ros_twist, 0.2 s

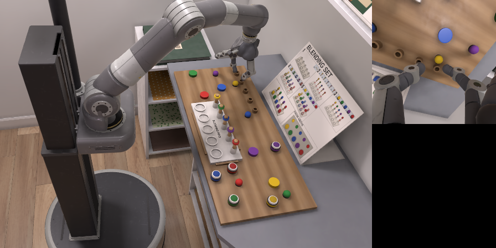R 623 260 109, -2 4 -100, -46 89 4, 35, tips 0 -31 176, 30 124 157, 0 28 178, -30 124 157. Base. Camera 179 -943 1098, 13 67 -73, 99 -12 7

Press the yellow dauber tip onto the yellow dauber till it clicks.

twist: {linear: {x: 0.015, y: 0.102, z: -0.059}, angular: {x: 0.00, y: 0.01, z: -0.22}}
gripper: {position: 0.036}
thumb: {thumb_x: 0.000, thumb_y: 0.000, thumb_z: 0.000}
index: {index_x: 0.000, index_y: 0.000, index_z: 0.000}
middle: {middle_x: 0.000, middle_y: 0.000, middle_z: 0.000}
ring: {ring_x: 0.000, ring_y: 0.000, ring_z: 0.000}
cmd_vel: {linear: {x: 0.000, y: 0.000}, angular: {z: 0.00}}
